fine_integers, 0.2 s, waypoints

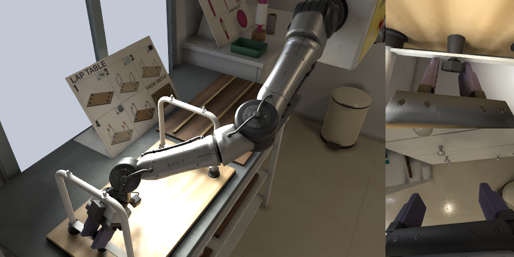R 200 -377 25, 42 6 -91, 14 -99 0, 94. L 246 928 70, 11 64 -76, -99 17 0, 37. Base. Camera -225 1188 760, 46 -65 -60, -81 -58 1
20036,-37729,2506,-30270,-2180,-6741,9400,24591,92806,6996,-16319,19383,6067,3661,0,0,0

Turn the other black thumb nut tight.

20084,-37722,2541,-30279,-2188,-6748,9400,24084,93243,7148,-16457,19275,6165,3570,7,-2,-2
